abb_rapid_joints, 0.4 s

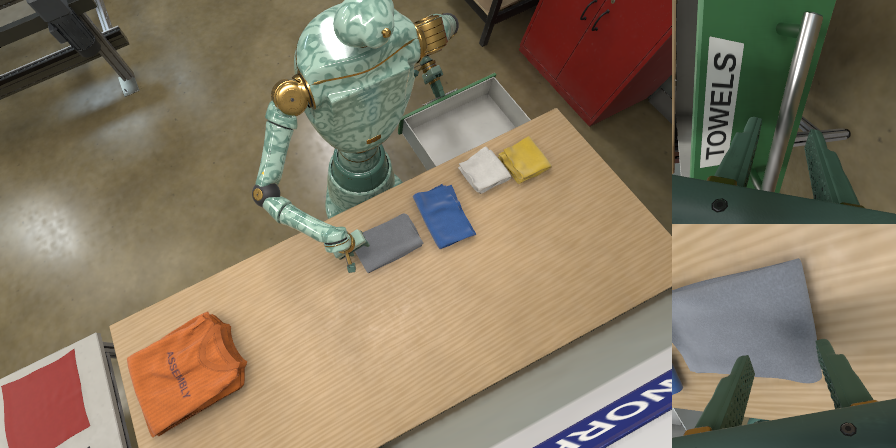R joints 46 42 -44 92 105 -105 66, 483 -231 902, 0 34 -94, 1 -94 -34, 55. L joints -39 44 -68 49 -72 -106 121, -69 456 710, 86 0 -51, -51 -1 -86, 40. Torso joints 369. Base. Camera 860 -366 2189, -36 7 -93, 42 90 -9
T_ROB_R: MoveAbsJ [45.8,42.4,-44.0,92.3,105.1,-104.8,65.7], vmax, fine, tool0;
T_ROB_R: g_MoveTo 55.3;
T_ROB_L: MoveAbsJ [-38.8,44.1,-67.7,48.8,-72.3,-105.6,121.4], vmax, fine, tool0;
T_ROB_L: g_MoveTo 39.6;
Set_torso [369.3];
Set_base [0.0,0.0,0.0];

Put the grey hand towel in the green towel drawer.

T_ROB_R: MoveAbsJ [45.9,42.3,-44.0,92.2,105.1,-104.8,65.7], vmax, fine, tool0;
T_ROB_L: MoveAbsJ [-46.4,47.8,-65.2,56.1,-70.6,-111.1,121.6], vmax, fine, tool0;
T_ROB_L: g_MoveTo 44.6;
